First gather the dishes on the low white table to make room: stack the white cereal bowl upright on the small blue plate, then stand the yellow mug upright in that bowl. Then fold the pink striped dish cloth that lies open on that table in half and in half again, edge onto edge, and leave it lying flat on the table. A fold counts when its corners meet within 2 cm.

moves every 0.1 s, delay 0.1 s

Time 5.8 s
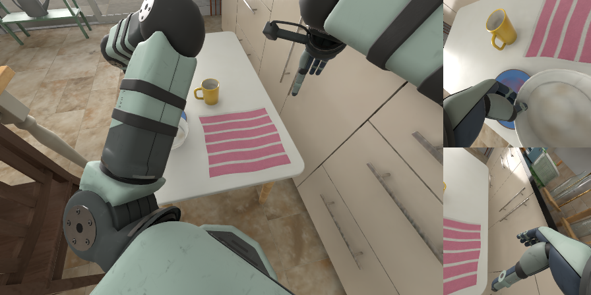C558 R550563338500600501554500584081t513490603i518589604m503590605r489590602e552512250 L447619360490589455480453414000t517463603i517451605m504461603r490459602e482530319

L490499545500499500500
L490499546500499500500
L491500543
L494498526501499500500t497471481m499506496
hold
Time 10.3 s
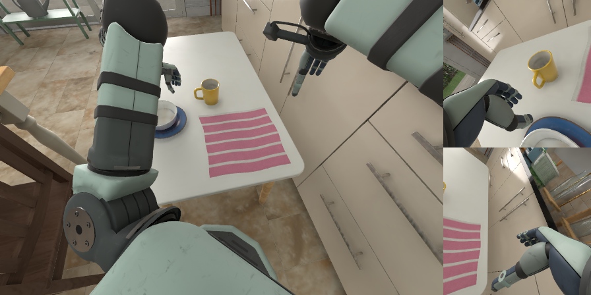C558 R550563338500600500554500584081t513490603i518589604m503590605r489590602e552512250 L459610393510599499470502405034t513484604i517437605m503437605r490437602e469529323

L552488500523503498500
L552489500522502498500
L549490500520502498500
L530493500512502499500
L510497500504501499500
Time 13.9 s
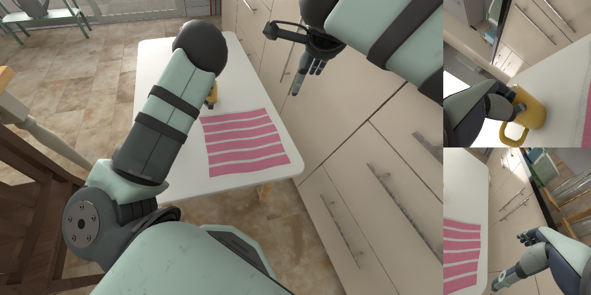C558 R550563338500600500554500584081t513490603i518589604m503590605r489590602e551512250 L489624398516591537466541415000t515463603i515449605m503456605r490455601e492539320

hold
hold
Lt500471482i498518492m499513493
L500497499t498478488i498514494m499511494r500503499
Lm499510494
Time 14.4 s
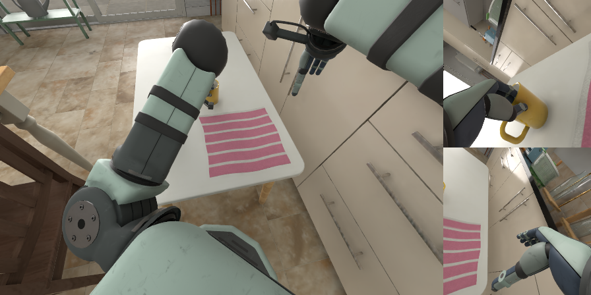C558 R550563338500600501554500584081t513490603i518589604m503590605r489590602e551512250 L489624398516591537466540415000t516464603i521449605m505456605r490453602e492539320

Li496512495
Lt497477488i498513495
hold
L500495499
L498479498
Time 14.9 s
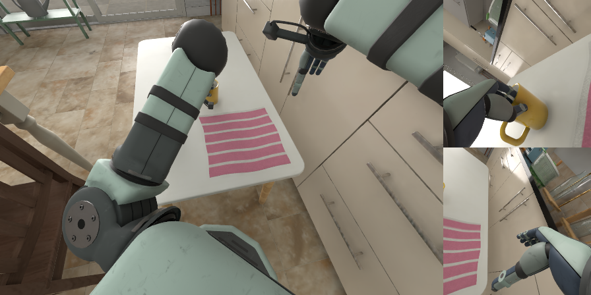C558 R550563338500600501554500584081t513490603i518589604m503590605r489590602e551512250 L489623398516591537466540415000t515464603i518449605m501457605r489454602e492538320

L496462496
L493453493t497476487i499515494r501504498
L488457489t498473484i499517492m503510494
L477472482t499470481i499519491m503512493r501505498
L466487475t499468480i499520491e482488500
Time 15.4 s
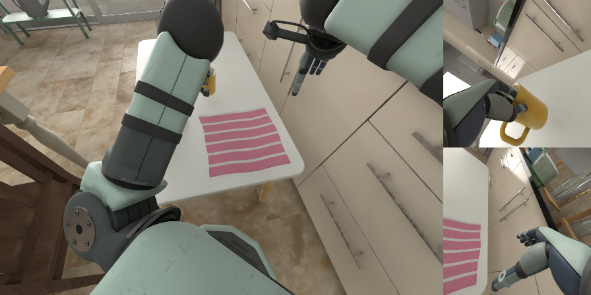C558 R550563338500600501554500584081t513490603i518589604m503590605r489590602e551512250 L486606395515591538466541415000t515464603i518449605m501457605r490454601e490527313

L460496472500499500500e476492505
L460499472t498470481i501520491
L462500471
L461499471501500500500
L461499471e450491501
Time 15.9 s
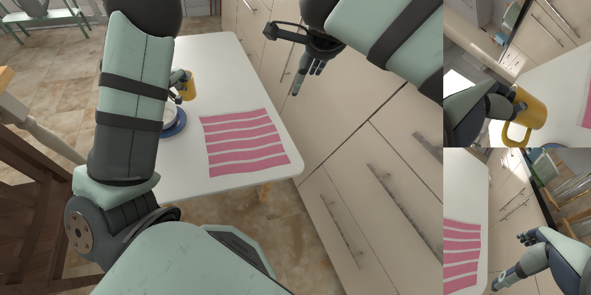C558 R550563338500600500554500584081t513490603i518589604m503590605r489590602e552512250 L465604381515592537467540415000t518462603i517450605m505457605r490456601e475521314

L461499471t494470480i498519491e443490494
L461499471e441490486
L464500473500500500500e449495485
L479500483
L494499494
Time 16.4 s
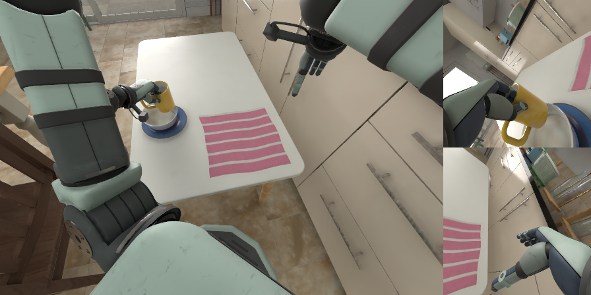C558 R550563338500600501554500584081t513490603i518589604m503590605r489590602e552512250 L443604366515591538468541415000t517463603i518450605m505457605r490455601e446516310

Lt493470481
hold
L500499499
L499509498
L499521497
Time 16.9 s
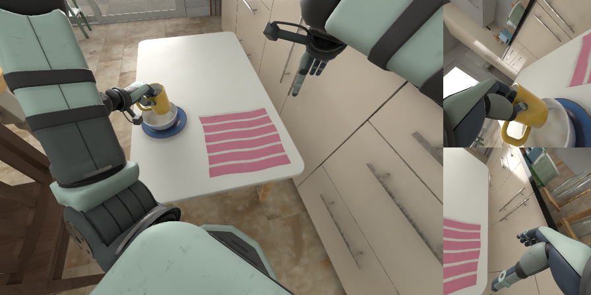C558 R550563338500600501554500584081t513490603i518589604m503590605r489590602e552512250 L442605364515591538467541415000t517463603i518450605m505457605r490455601e444516310

L500526497
L500525497t492470481i499518492m500513492r500505498
L500519497
L500513498t495476486i500514494m500510494r501504498
L500507498t498492497i502506498m501504498r501501500
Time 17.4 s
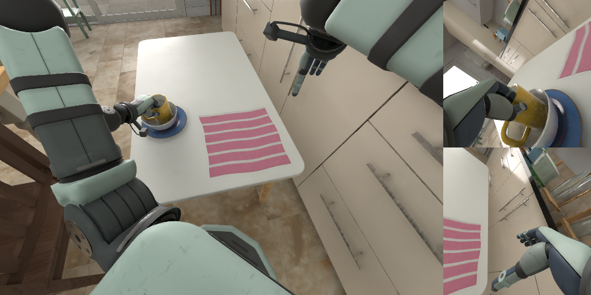C558 R550563338500600500554500584081t513490603i518589604m503590605r489590602e552512250 L441618363515591538467541415000t515463603i515450604m503457605r490456601e435525315

Lt501501500i502500500m502500500r500499500
Lt501501500i501500500m503499500r500498500
Lt500501500i501499500m502499500r500498500
Lm501498500r500498500
Lt499502500i501497500m501497500r500496500
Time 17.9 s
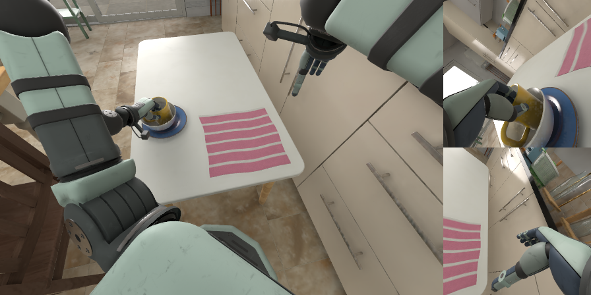C558 R550563338500600501554500584081t513490603i518589604m503590605r489590602e552512250 L441620363515591538467541415001t518466604i517448605m505455605r490454601e433527316

Lt497509500i501492500m500491500r500493501
Lt495515500i501487500m500488500r500490501
Lm499490500r499491501
Lt497507501i500496500m499494500
Li500501500
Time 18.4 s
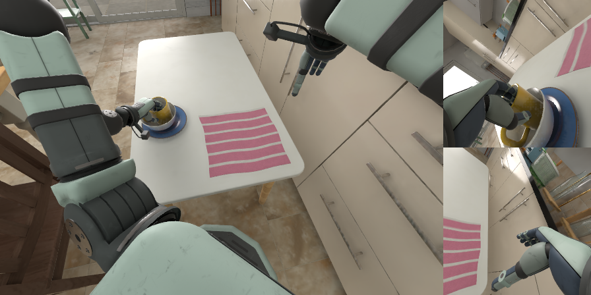C558 R550564338500600501554500584081t513490603i518589604m503590605r489590602e552512250 L441620363515591538467541415027t514479604i518436605m504443605r490443602e433527316

Li500503501m499499500r500499500
Li500503500
Li500503500
Li500503500
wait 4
L500500499
hold
hold
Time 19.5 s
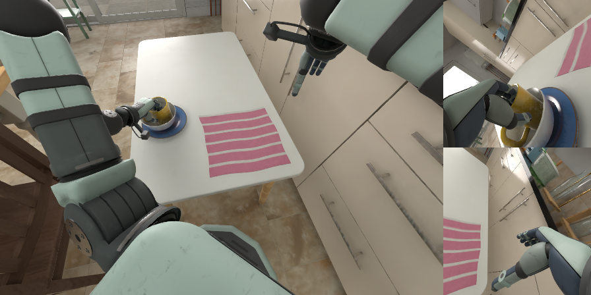C558 R550563338500600501554500584081t513490603i518589604m503590605r489590602e552512250 L441620363515591538467541415026t513480605i518441606m503441605r489441602e433527316

hold
L499481496
L498464492
L497457490
L497460491
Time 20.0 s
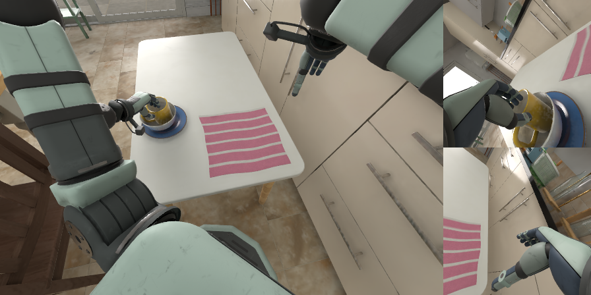C558 R550563338500600501554500584081t513490603i518589604m503590605r489590602e552512250 L440610361515591538467541415026t513480605i518441606m503441605r489441602e437521313

L498475495
hold
hold
L500500499
hold
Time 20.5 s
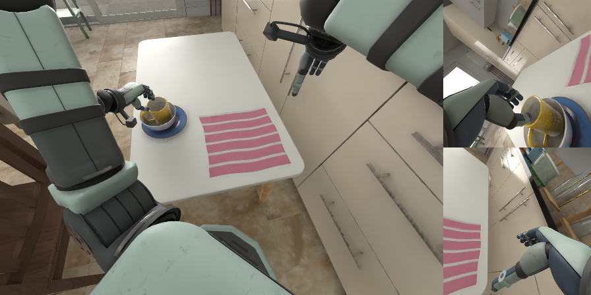C558 R550564338500600500554500584081t513490603i518589604m503590605r489590602e552512250 L440602360515591538467541415026t513480605i518441606m503441605r489441602e443514307

Lt500503501i499496501m500503498
Lt500512501i498486501m501514488r501510494
Lt500522500i496476500m501520475r501522480
Lt500525498i496476497m501515467r502524463
Lt500519497m501507474r500514465
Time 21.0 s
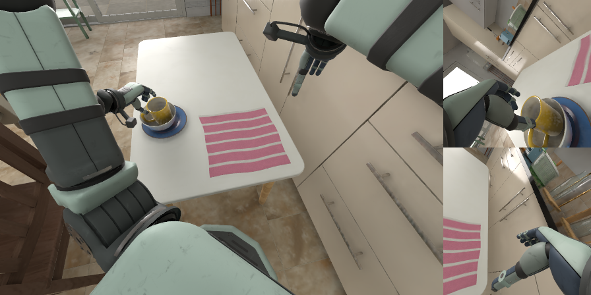C558 R550563338500600501554500584081t513490603i518589604m503590605r489590602e552512250 L440602360515591538467541415043t512496606i515421607m504459586r491459588e443514307

Lm501502484r501503476
Lr501499490
Lm500501496r500499496
Li500496499r500500498
Lr500500499
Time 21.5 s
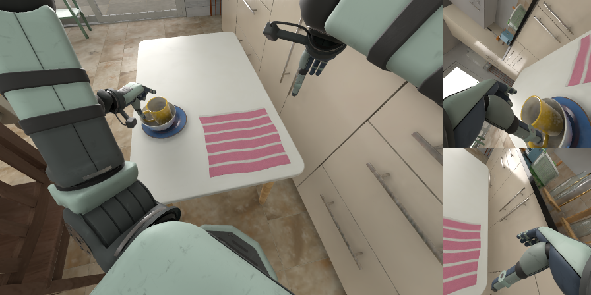C558 R550563338500600501554500584081t513490603i518589604m503590605r489590602e552512250 L440602360515591538467541415059t512510603i513414605m505463563r491466556e443514307

Ri499500500m500494500r500499500
Ri497500500m500472495r500483501
Ri496500500m501453477r501456489
Ri496500500m502458464r502448464
Rm502478467r502466456
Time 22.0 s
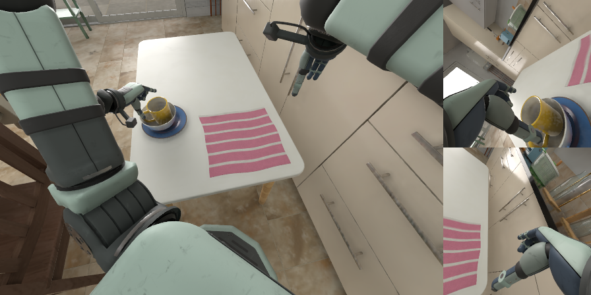C558 R550563338500600501554500584067t513490603i514589604m503550591r490556597e552512250 L440602360515591538467541415060t512511603i513412604m505464563r491466556e443514307

Rm501493482r501489467
hold
Rm500499495r500500495
hold
hold
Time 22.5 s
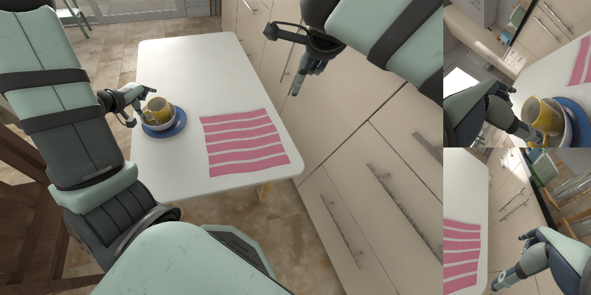C558 R550563338500600501554500584061t513489603i513589604m505536564r491534556e552512250 L440602360515591538467541415060t512511603i513412604m505464563r491466556e443514307

hold
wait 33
R502509497500496500500t500502500i500496501 L510501493491493502500t500496502i499502501
R504518495501492500500t500505501i500494501 L519504486483486505500t500491502i500504501
R507521494501491500500t500505501i500493501 L524505483481483507500t500478503i500517503m500500498r500500498
R504520494501491500500t500507501i500494501 L523506484480483507500t500496500i500501500m500500499r500500499
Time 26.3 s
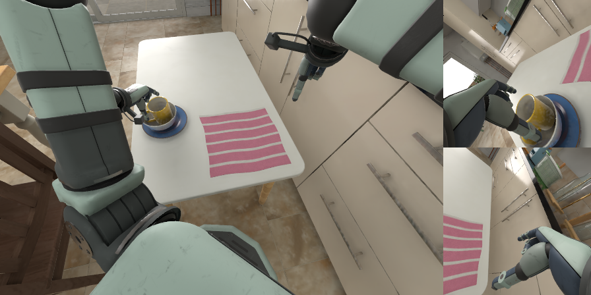C558 R551568337500600501549499587056t513492604i513585605m505536562r491534555e557512249 L444603357508596527475528407056t512508604i513414605m505464563r491466556e460511306

R502520495501491500500t500507500i500494500 L520506485479483506500t500499499i500499500m500500501e590521483
R502519495500491500500i500495500 L518505486481483505500t500505498i500499499m500500501r500500501e572524479
R501512497t500505500 L512503491489489503500t500499499e531507480
R500503498500498500500t500510501i500491501r500500499 Lt500497500e495487484
Rt500502500i500499500r501500500 L499499499500500500500i500503500e479479487
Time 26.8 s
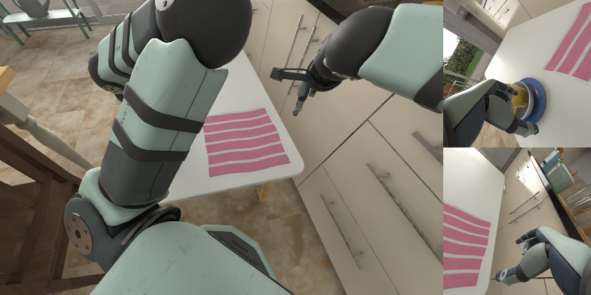C558 R552578335500600501536499593043t513501604i513576605m505536562r491534555e564513248 L453606349494600495502495400044t513499605i513421606m505464562r491466555e496517296

Rr500500501 Lt500491501i500509501m500500499r500500499e475479489
Rr500500501 L501499499t500501500i499500500m501500500r501500500e472481489
Lt500501500i500499500m500500501r500500501e470482489
R501505498501498500500t500503500i500497500 L506501496496497501500t501491500i501509500m500500499r500500499e487490490
R503515496501494500500t500504500 L515504489488490504500t500501499i500500499m499500500r499500500e516502489
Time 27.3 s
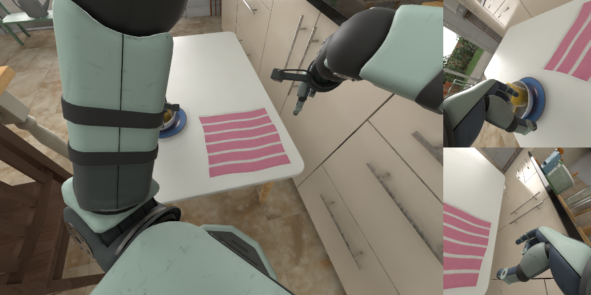C558 R552578335500600501535499594040t513503604i513575605m505536562r492534556e565513248 L453606349495600495503495400039t512496605i512424606m506464562r492466555e482506290

R506526495500490500500t501514500i501487500m500500499r500500498 L525508482483484507500t500499499i500501499e537512488
R507535493500487500500t500502500i500498500m500501500r500500499 L532513476482482509500t500500499i500501499m500500501r500500501e536513488
R504532493501488501500t500502500i500498500m500500501 L527513478486485507500t500496500i500505500e513504494
R501516496t500501500i500496500m500500501r500500501 L513506489494492503500t500495500i500505500e485492501
Rt501517498i502480497m500500498r500500499 L503501497t500496500i500504500e467487507
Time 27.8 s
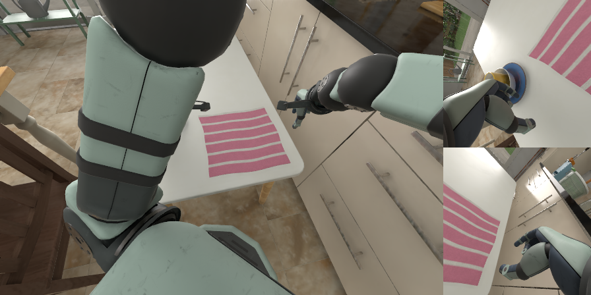C558 R554592333500600502518498598030t513510604i513568605m505537562r492534555e575517249 L465612339489594467530471409032t513491604i513430605m505464563r491466556e493509284

R498499499500500499500t500501500i500499500m501500500r500500501 Lt501484498i501516498m500500498r500500498e461488510
R500499499t499498500i499505500m500500501 L500499499500501500500t500499500i500502500m500500499r500500499e460491512
R501499499500500500500m500500501r500500501 Lt500502500e461494513
Lm500500501r500500501e460498515
Le461502516
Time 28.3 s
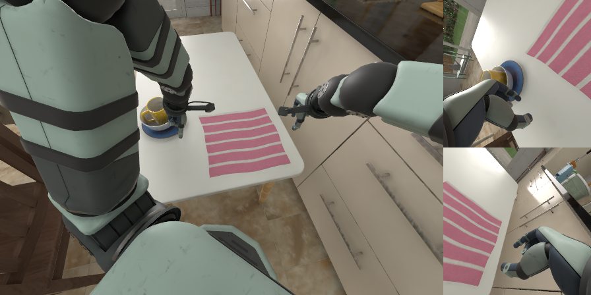C558 R554593333500600503516497599024t513514604i513564605m505536562r492534556e576518249 L467612338489593465531470410021t513484604i513437605m505464562r492466555e473503289

L500499500e462506517
L500499500e463509519
Le464512520
Le466516520
Le468519520
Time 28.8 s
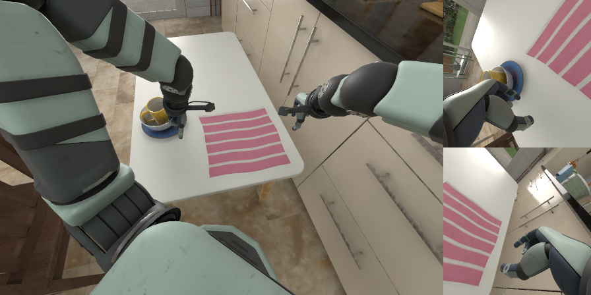C558 R554593333500600503516497599025t512513604i513565605m505537562r492534556e576518249 L467612338490593465532470410024t513487604i513435605m505464562r492466555e451506298

L500499499e471521521
L500499499501501501500e474524521
R501504499500499500500t500502500i500499500 L503501497501500501500t500498500i500501500e484523521
R504523496500493500500t500504500i500497500 L518509485500496504500t500496500i500503500e520511521
R507544492501486500500t501513498i501488498m500500498r500500498 L535519472502494508500t501487498i501512498m500500498r500500498e561499520
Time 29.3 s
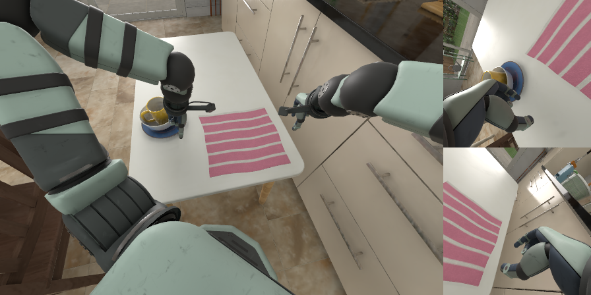C558 R555593333500600503516497599025t512514604i513565605m505537562r492534556e577518249 L468612338489593466532470410024t513486604i513435605m505464562r492466555e436518308

R509555491501484500500t500502500i500498500m499500500r500500499 L543524466509497509500t500498500i500502500m500499500r501500500
R508556491501485500500t500506499i500494499m499500500 L543526464515502508500t500493499i500506499m500500499r500500499
R505555491501485500500t499496501i499504501m500500501r500500501 L540527464518504507500t499504501i499496501m500500501r500500501
R505552491501486500500 L538526466518505506500
R504533494501491500500t500496501 L525517477512503503500
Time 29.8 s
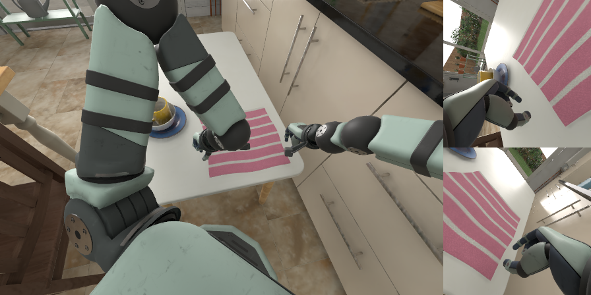C558 R558625329500600504485496599015t513520604i513560605m505536562r492534555e590536255 L490627319474596487535497406015t513480604i513441605m505463562r492466555e494523307

R501511498i500501500
L499500499t500501500
hold
hold
hold
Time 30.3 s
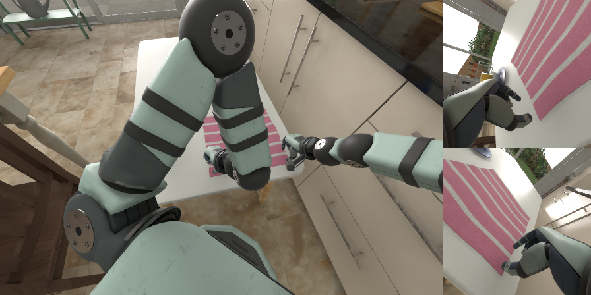C558 R559631328500600504480496598019t512517605i513562605m505536562r492534555e592538256 L495630316473596495534504406019t512483604i513439605m505463562r492466555e500526305

R500499499
R500498499 L499499501
hold
R500499499
hold
